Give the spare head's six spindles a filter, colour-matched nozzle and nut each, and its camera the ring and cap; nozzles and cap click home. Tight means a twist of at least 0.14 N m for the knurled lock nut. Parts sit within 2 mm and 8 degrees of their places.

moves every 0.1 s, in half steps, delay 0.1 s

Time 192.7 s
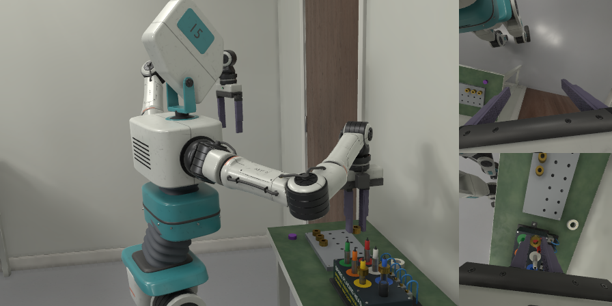C514 R579628537500600500598500519026e535581479 L498582683500600500455500589128e426525704

R522494422498460500500
R518500438498460498500
R512508460500462498500
R506510480500464500500
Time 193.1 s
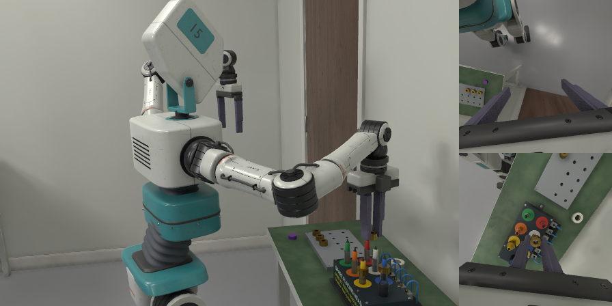C514 R584626520500600500588500547026e528578473 L498582683500600500455500589128e426525704

R502508492498478500500
R502504498498492500500
hold
hold
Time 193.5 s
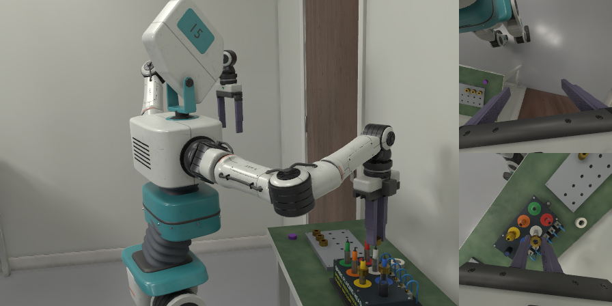C514 R585628517500600499579501562026e527577473 L498582683500600500455500589128e426525704

hold
R500502502
R500506502
R500510500
R500512500
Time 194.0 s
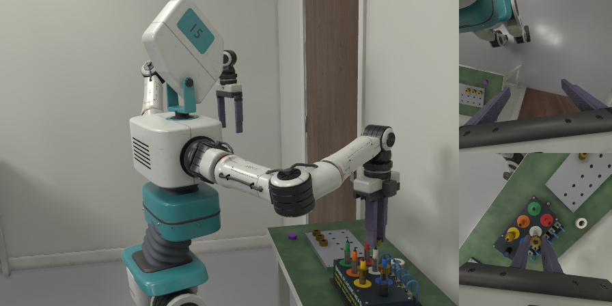C514 R585629517500600499579501562026e527577473 L498582683500600500455500589128e426525704

R500512500
R500512500
R500512500
R500512500
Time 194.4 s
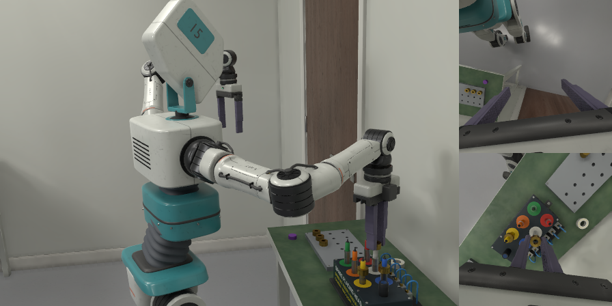C514 R585632517500600499579501562026e527577472 L498582683500600500455500589128e426525704

R500510500
R500510500
R500510500
R500512500
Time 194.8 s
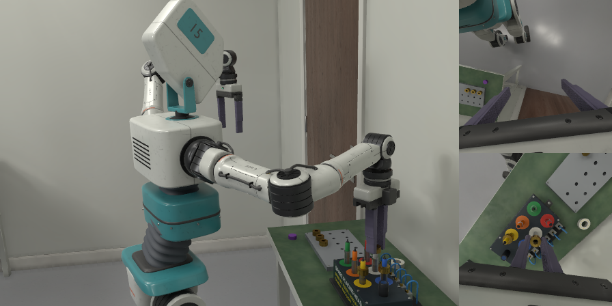C514 R585634517500600499579501562026e526577472 L498582683500600500455500589128e426525704

R500512500
R500512500
R500510500
R500510500
